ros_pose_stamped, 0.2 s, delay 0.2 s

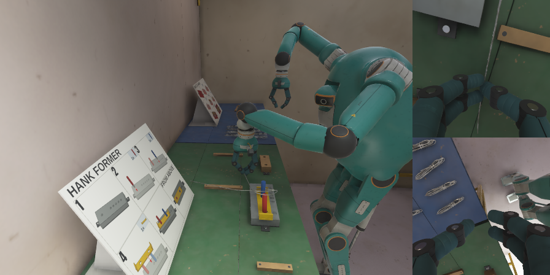R 300 -222 190, 0 0 -100, -94 34 0, 16, tips 0 -17 145, 12 16 147, -12 16 147. L 480 266 43, 1 -10 -100, 98 19 0, 0, tips 0 7 144, 12 -5 143, -12 -4 143. Base. Camera 488 1163 494, 14 -93 -33, -99 -14 -3
right_pose: {position: {x: 0.2996, y: -0.2218, z: 0.1902}, orientation: {x: -0.573, y: 0.820, z: 0.002, w: 0.001}}
right_gripper: {position: 0.0162}
right_thumb: {thumb_x: 0.0000, thumb_y: -0.0172, thumb_z: 0.1453}
right_index: {index_x: 0.0115, index_y: 0.0162, index_z: 0.1465}
right_middle: {middle_x: -0.0115, middle_y: 0.0161, middle_z: 0.1466}
left_pose: {position: {x: 0.4798, y: 0.2663, z: 0.0426}, orientation: {x: 0.637, y: 0.770, z: -0.033, w: 0.036}}
left_gripper: {position: 0.0000}
left_thumb: {thumb_x: 0.0000, thumb_y: 0.0070, thumb_z: 0.1443}
left_index: {index_x: 0.0115, index_y: -0.0045, index_z: 0.1435}
left_middle: {middle_x: -0.0115, middle_y: -0.0042, middle_z: 0.1433}
base: {forward: 0.0000, left: 0.0000, turn_left: 0.000}

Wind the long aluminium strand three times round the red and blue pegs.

right_pose: {position: {x: 0.2997, y: -0.2218, z: 0.1901}, orientation: {x: -0.573, y: 0.819, z: 0.002, w: 0.001}}
right_gripper: {position: 0.0166}
right_thumb: {thumb_x: 0.0000, thumb_y: -0.0168, thumb_z: 0.1451}
right_index: {index_x: 0.0115, index_y: 0.0160, index_z: 0.1465}
right_middle: {middle_x: -0.0115, middle_y: 0.0161, middle_z: 0.1461}
left_pose: {position: {x: 0.5405, y: 0.2902, z: 0.0367}, orientation: {x: 0.529, y: 0.848, z: -0.019, w: 0.036}}
left_thumb: {thumb_x: 0.0000, thumb_y: 0.0038, thumb_z: 0.1429}
left_index: {index_x: 0.0115, index_y: -0.0024, index_z: 0.1426}
left_middle: {middle_x: -0.0115, middle_y: -0.0029, middle_z: 0.1427}
base: {forward: 0.0001, left: -0.0002, turn_left: 0.000}
